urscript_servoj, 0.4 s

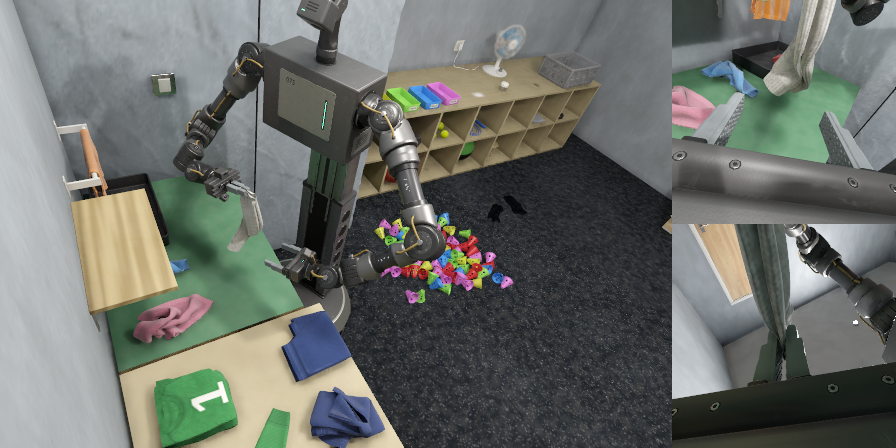R joints 16 29 -34 113 -41 25 -142, 390 -11 1177, 0 98 20, -100 0 0, 6. L joints 45 52 -101 98 4 33 40, 393 136 995, 8 -98 -19, -100 -8 -1, 83. Torso joints 937. Base. Camera 1132 701 2058, -65 -33 -69, -57 81 15
servoj([0.2781, 0.5104, -0.5976, 1.9665, -0.7153, 0.4304, -2.4804]) # right
rq_move(241) # right
servoj([0.7933, 0.9050, -1.7645, 1.7144, 0.0756, 0.5679, 0.6957]) # left
rq_move(62) # left
set_torso([0.937])
set_base([0.000, 0.000, 0.0000])

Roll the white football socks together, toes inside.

servoj([0.2779, 0.5109, -0.5973, 1.9663, -0.7152, 0.4315, -2.4799]) # right
rq_move(255) # right
servoj([0.4985, 0.7673, -1.6854, 1.6359, 0.4313, 0.5360, 0.6630]) # left
rq_move(55) # left
